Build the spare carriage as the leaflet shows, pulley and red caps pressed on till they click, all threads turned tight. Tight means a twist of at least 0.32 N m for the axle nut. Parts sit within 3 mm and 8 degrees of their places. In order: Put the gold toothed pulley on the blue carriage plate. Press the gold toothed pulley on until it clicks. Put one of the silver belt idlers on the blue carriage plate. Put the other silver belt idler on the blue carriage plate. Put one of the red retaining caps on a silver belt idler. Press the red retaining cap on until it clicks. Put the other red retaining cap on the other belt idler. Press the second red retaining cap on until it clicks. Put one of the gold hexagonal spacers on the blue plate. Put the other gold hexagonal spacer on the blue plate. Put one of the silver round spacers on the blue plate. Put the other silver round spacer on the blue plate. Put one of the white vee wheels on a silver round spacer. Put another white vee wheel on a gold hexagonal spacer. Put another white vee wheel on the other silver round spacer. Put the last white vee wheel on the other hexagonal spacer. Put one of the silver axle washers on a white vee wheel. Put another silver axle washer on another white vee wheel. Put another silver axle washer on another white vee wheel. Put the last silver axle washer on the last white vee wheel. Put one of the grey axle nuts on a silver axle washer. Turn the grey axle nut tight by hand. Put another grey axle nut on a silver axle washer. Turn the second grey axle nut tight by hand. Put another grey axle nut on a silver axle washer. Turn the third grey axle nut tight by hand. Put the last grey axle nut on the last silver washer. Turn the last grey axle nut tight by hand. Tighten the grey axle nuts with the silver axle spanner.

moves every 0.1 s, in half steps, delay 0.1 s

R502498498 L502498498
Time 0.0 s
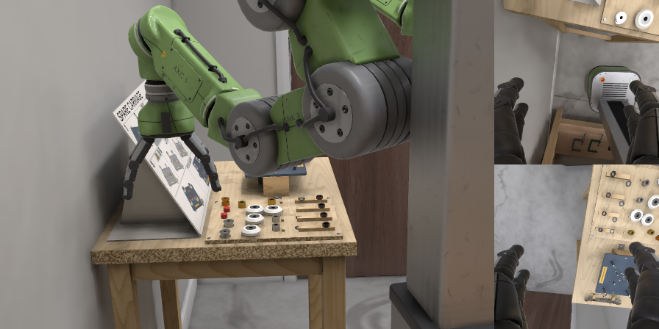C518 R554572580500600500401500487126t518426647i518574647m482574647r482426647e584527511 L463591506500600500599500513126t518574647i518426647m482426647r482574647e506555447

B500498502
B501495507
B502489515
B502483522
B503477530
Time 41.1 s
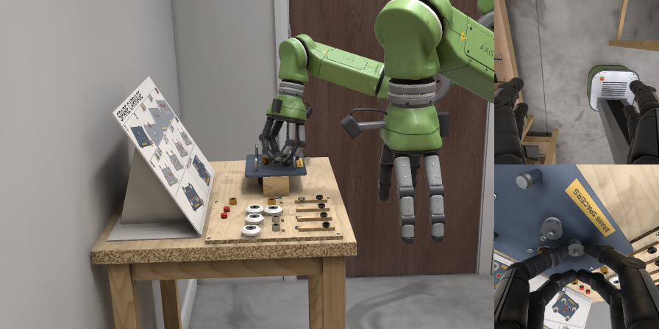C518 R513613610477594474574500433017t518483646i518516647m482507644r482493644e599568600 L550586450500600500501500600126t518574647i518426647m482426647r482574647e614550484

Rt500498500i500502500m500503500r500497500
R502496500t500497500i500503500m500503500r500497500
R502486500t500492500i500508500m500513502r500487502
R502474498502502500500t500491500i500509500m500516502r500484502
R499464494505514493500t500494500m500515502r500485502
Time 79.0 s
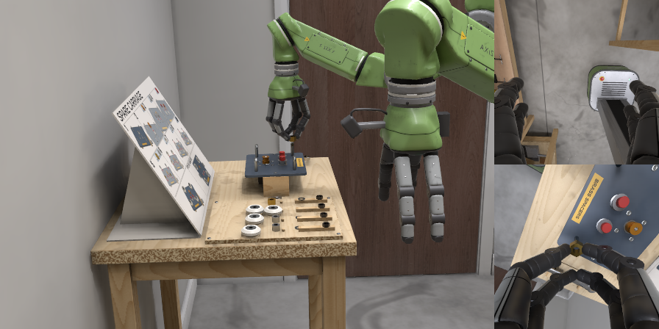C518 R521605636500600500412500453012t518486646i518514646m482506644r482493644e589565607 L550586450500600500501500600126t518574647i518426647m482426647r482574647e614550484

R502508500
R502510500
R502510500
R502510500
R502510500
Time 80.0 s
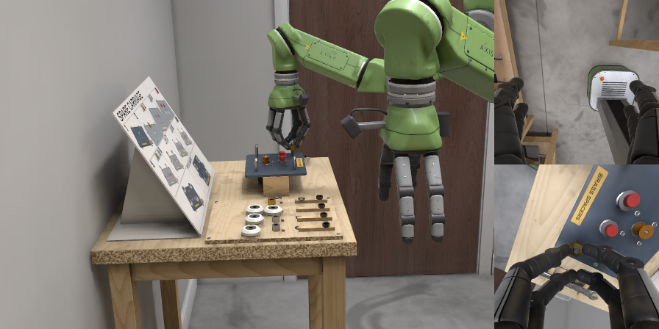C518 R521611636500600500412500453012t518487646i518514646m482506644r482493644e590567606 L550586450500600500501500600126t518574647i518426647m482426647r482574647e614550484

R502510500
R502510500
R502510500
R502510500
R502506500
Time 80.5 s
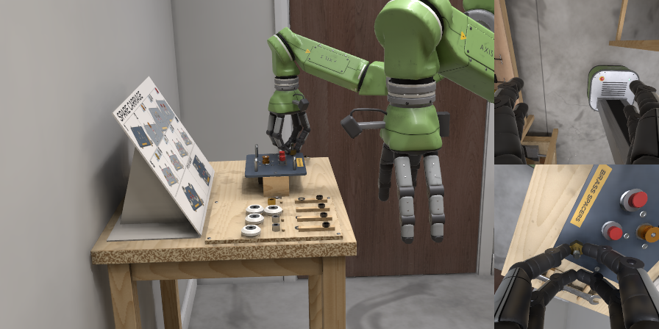C518 R521614636500600500412500453012t518486646i518514646m482506644r482493644e590569606 L550586450500600500501500600126t518574647i518426647m482426647r482574647e614550484

hold
hold
R502498500502502500500t500505498i500492498m500497499r500503499
Rt500501500i500499500m500499500r500501500
Rt500499500i500501500m500501500r500499500
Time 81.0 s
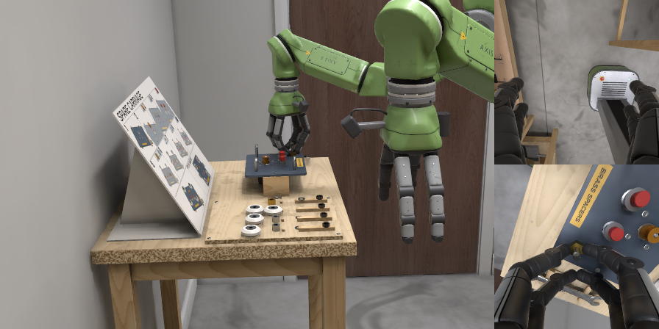C518 R521615636500600501411500454012t518486646i518514647m482506644r482493644e590569606 L550586450500600500501500600126t518574647i518426647m482426647r482574647e614550484

R502496500t500498500i500501500m500502500r500498500
R502484500t500498500i500502500m500502500r500498500
R502468496t500498500i500502500m500503500r500497500
R499450488500498500500t500497499i500503499m500506500r500495500
R496440476500496500500t500497499m500508501r500493501
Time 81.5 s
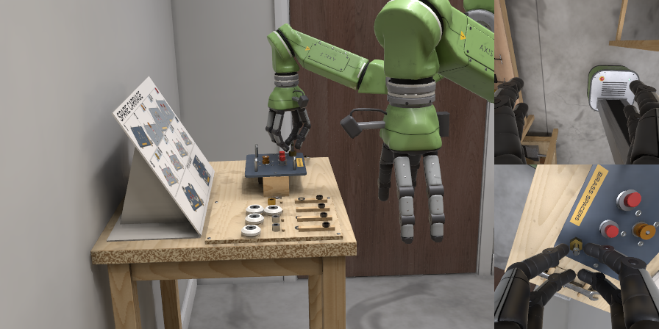C518 R521611636500600501411500454018t518483647i518517647m482509644r482490644e590568606 L550586450500600500501500600126t518574647i518426647m482426647r482574647e614550484

R488444459502492502500t500498500i500502500m500508502r500493502
R482458440504488502500m500506502r500494502
R476480422506486501500
R472498408506484503500m500502501
R470516401507482505500
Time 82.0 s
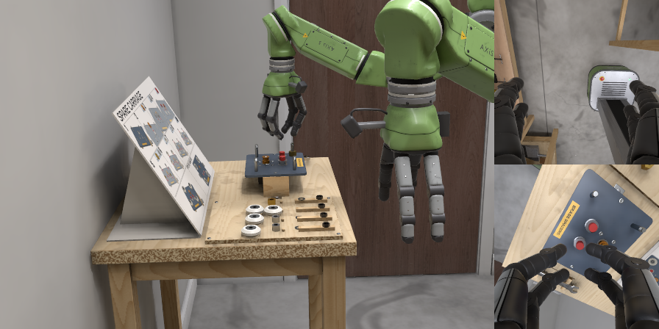C518 R516600621498600505416501445023t518481647i518519646m482518646r482482646e588564601 L550586450500600500501500600126t518574647i518426647m482426647r482574647e614550484

R469526399507480505500m500501500e498516458
R469538399507480505500r500499500e502514458
R470548401507480507500
R472554408505482508500
R476554420505484508500
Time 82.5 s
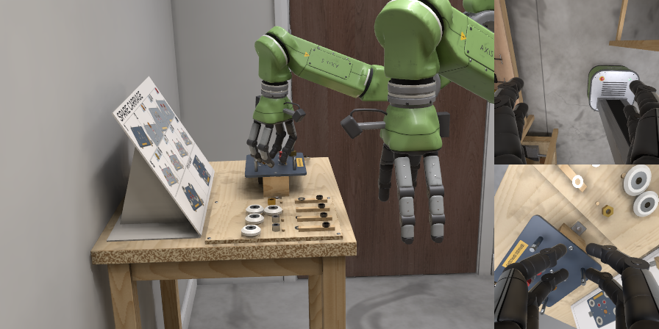C518 R508610595492599511427501431023t518481647i518520647m482519646r482481646e588568590 L550586450500600500501500600126t518574647i518426647m482426647r482574647e614550484

R482550440503488506500
R490544459501492506500
R496534476
R499522490500498502500
R500510500
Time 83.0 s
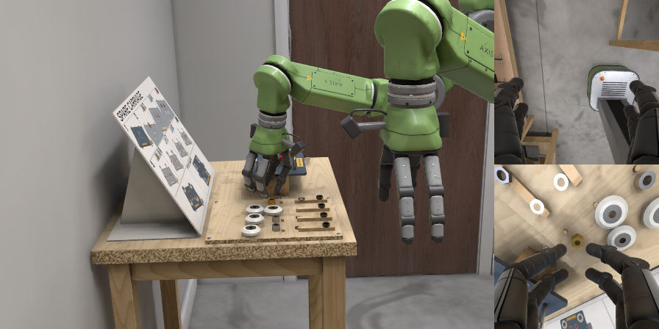C518 R505622582488598512433501426023t518481647i518520647m482519646r482481646e588572584 L550586450500600500501500600126t518574647i518426647m482426647r482574647e614550484

hold
hold
hold
R502500500
R502506500498504502500
R502510502498506502500
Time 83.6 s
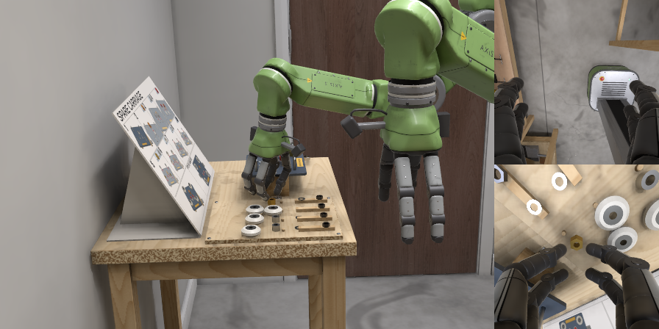C518 R504623582488598512433501426023t518481647i518520647m482519646r482481646e588572584 L550586450500600500501500600126t518574647i518426647m482426647r482574647e614550484

R502510502498506500500
R502510502
R502510502
hold
R502502500
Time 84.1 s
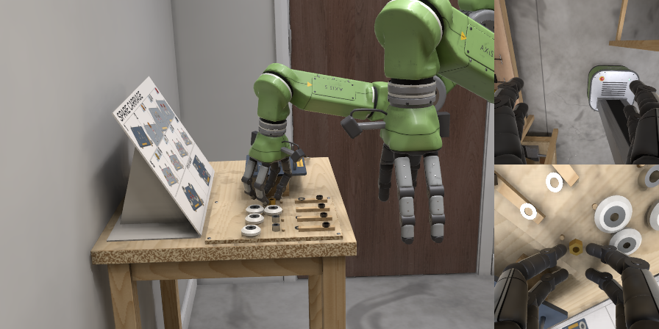C518 R504626582488599512430500428023t518481647i518520647m482519646r482481646e588573585 L550586450500600500501500600126t518574647i518426647m482426647r482574647e614550484

hold
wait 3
Rt500504500i500496500m500496500r500504500
Rt500505500i500495500
Rt500505500m500496500
Rt500505500i500495500m500495500r500504500
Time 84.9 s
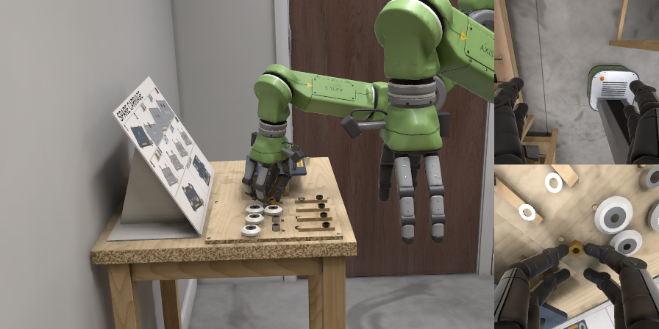C518 R505626582488599511430500428016t518484647i518516647m482516646r482484646e588573585 L550586450500600500501500600126t518574647i518426647m482426647r482574647e614550484

Rt500505500i500495500r500504500
Rt500500499i500500499m500496500r500504500
Rt500502499i500497499m500499500r500501500
Rt500506498i500492497m500495498r500505498
Rt500510497i500487496m500490496r500509496
Rt500510496i500486495m500490495r500510496
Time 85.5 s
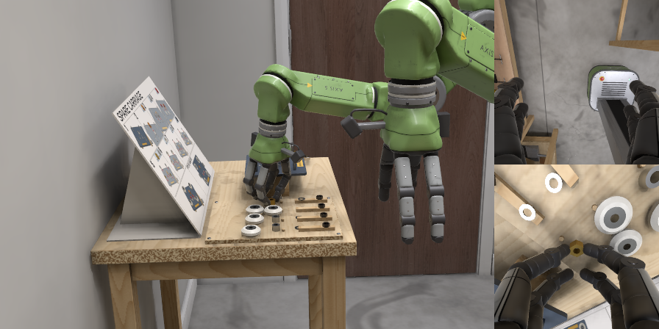C518 R504626582488599511430500428013t518486647i518515647m482511646r482488646e588573585 L550586450500600500501500600126t518574647i518426647m482426647r482574647e614550484

Rt500510496i500486495
hold
R502496502502496500500
R505486506502488500500
R507472511500472500500
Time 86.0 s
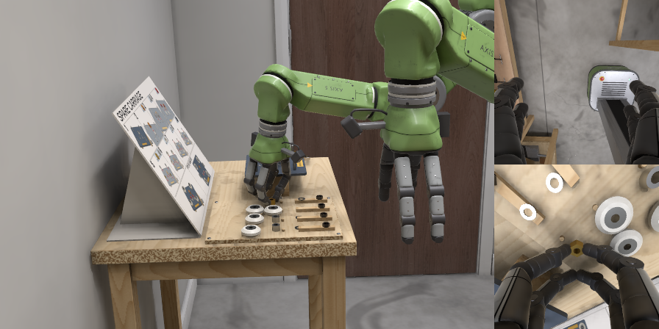C518 R505626582488599512431500427012t518487647i518514647m482506644r482493644e588573585 L550586450500600500501500600126t518574647i518426647m482426647r482574647e614550484

R514456521500448500500
R519446528500424500500
R523440532500410500500
R528440533500404500500
R530444533500402500500
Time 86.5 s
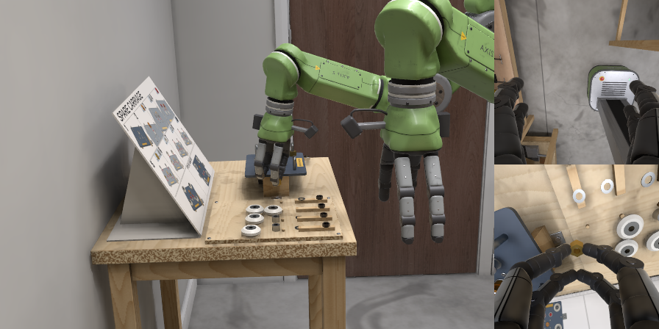C518 R507616586484598506469500405012t518487647i518514647m482506644r482493644e593572588 L550586450500600500501500600126t518574647i518426647m482426647r482574647e614550484

R532450533500402498500
R534462535500402498500
R534476533500406498500
R533492531502414500500
R529502525502430500500
